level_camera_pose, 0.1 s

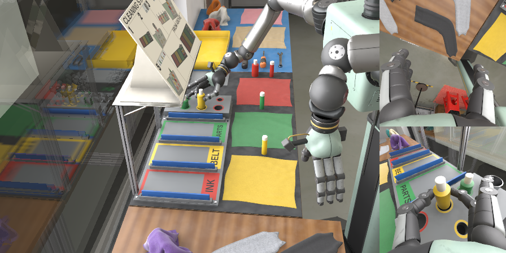R -13 1004 1631, -61 35 -71, -76 2 65, 27, tips 0 -24 144, 23 83 143, 0 21 146, -23 78 145. L 259 721 779, 0 100 0, -17 0 99, 126, tips 0 76 145, 23 -74 147, 0 -74 147, -23 -74 147. Base. Camera 1097, -4 58 81, 100 7 0
R497751658439535429424502565027t500500500i500500500m500500500r500500500 L565680445500600500483500599126t500500500i500500500m500500500r500500500 B500500500

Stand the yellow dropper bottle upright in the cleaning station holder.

R497752658439535429424502565013t500514495i500505496m500479492
